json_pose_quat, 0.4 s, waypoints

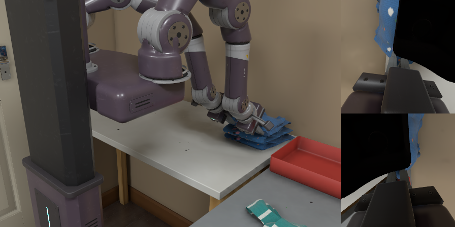R 482 -238 83, 76 0 -65, 65 0 76, 13. L 484 -118 85, 76 -1 -65, -65 1 -76, 12. Base. Camera -576 -813 624, 67 63 -38, 69 -73 0
{"right": {"position": [0.482, -0.238, 0.083], "rotation": [0.296, 0.643, 0.642, 0.295], "gripper": 0.013}, "left": {"position": [0.484, -0.118, 0.085], "rotation": [0.296, -0.638, 0.645, -0.298], "gripper": 0.012}, "base": [0.000, 0.000, 0.000]}

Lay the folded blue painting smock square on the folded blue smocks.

{"right": {"position": [0.480, -0.239, 0.083], "rotation": [0.295, 0.644, 0.642, 0.295], "gripper": 0.009}, "left": {"position": [0.482, -0.118, 0.084], "gripper": 0.009}}
